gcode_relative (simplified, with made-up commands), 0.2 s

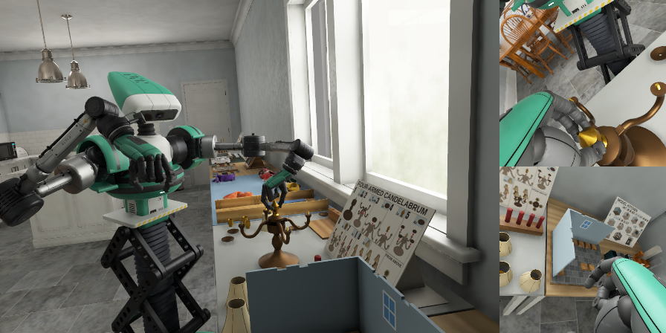R 437 -336 383, -1 0 -100, 98 18 -1, 40, tips 15 9 117, 15 85 118, 6 43 74, -10 40 66, -22 39 59. L 505 131 214, 0 -1 -100, 85 53 0, 18, tips 30 -31 123, 22 -69 126, 4 -59 124, -10 -42 57, -22 -42 51. Base. Camera 1044 -832 538, -54 82 -16, 84 54 -8

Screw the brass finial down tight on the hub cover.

T1 G91 G1 X0.0 Y0.0 Z0.0 A0.0 B0.0 C0.0 S40.6
T2 G91 G1 X0.0 Y0.0 Z0.0 A0.0 B-0.1 C0.5 S20.8
T2 M100 (thumb) 1.7 6.5 1.1
T2 M100 (index) 0.5 -4.2 0.6
T2 M100 (middle) -0.6 -2.8 0.7
T2 M100 (little) -0.4 1.1 1.2
